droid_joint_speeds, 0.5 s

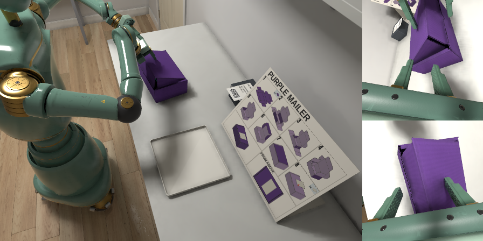R joints 90 23 -71 111 96 -104 16, 523 2 116, 35 31 -88, 91 9 39, 84. L joints 96 69 -93 126 83 -23 -55, 526 145 130, 51 -74 -44, -57 10 -82, 37. Torso joints 224. Base. Camera 393 -888 828, 20 59 -79, 95 -32 0

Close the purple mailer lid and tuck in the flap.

[-0.17, 0.07, -0.07, 0.17, -0.23, 0.08, 0.03, 0.23, 0.00, 0.00, 0.00, -0.01, 0.01, 0.00, -0.01, 0.66, 0.000, 0.000, 0.000, 0.000]
